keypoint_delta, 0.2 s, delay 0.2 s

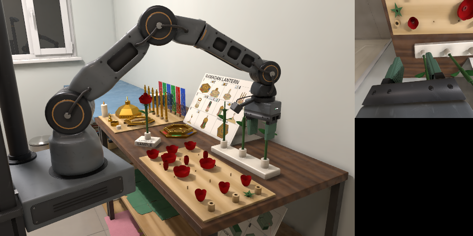R 253 300 843, 0 100 0, -61 0 79, 53. Base. Camera 476, -1 28 96, 100 2 0

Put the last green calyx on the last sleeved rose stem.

R465571441506500507494499497 B500500500
